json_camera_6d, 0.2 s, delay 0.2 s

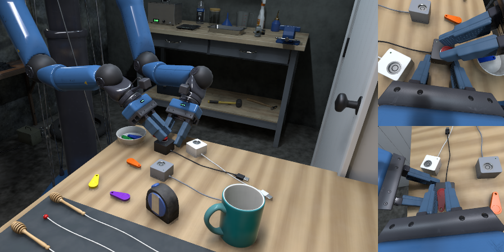R -73 22 872, 69 72 4, -37 40 -84, 20. L -55 40 901, -42 87 -27, -85 -27 46, 44. Camera 462, 5 -89 -45
{"right": {"position": [-0.073, 0.022, 0.872], "rotation": [0.619, -0.564, -0.547, -0.372, 0.403, -0.836], "gripper": 0.020}, "left": {"position": [-0.055, 0.040, 0.901], "rotation": [-0.321, -0.424, -0.847, -0.849, -0.267, 0.455], "gripper": 0.044}}

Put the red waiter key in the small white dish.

{"right": {"position": [-0.076, 0.003, 0.864], "rotation": [0.618, -0.565, -0.547, -0.372, 0.403, -0.836], "gripper": 0.010}, "left": {"position": [-0.055, 0.040, 0.901], "rotation": [-0.321, -0.424, -0.847, -0.849, -0.267, 0.455], "gripper": 0.034}}
